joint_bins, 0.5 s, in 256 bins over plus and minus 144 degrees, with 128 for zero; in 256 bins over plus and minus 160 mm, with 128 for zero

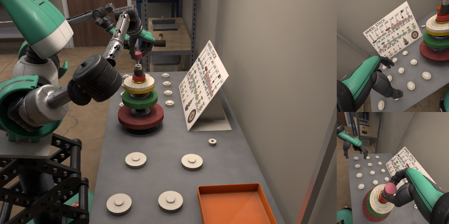R joints 139 33 -91 104 111 -63 45, 443 61 1119, -15 21 -96, 81 59 0, 32, tips 15 23 124, 24 70 126, 6 69 125, -10 42 56, -22 42 51. L joints 110 106 -75 125 106 -71 9, 407 354 998, -4 -16 -99, -97 26 0, 80, tips 15 1 124, 24 -94 125, 6 -95 125, -10 -40 66, -22 -39 59. Torso joints 167. Base. Camera 299 -1087 1574, 19 82 -53, 97 -22 0

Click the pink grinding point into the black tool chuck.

127 129 128 129 127 128 128 45 128 128 128 128 128 128 128 128 128 128 128 128 128 128 128 128 128 128 128 128 128 128 213 128 128 128 128 128 128 128 128 128 128 128 128 128 128 128 128 128 128 128
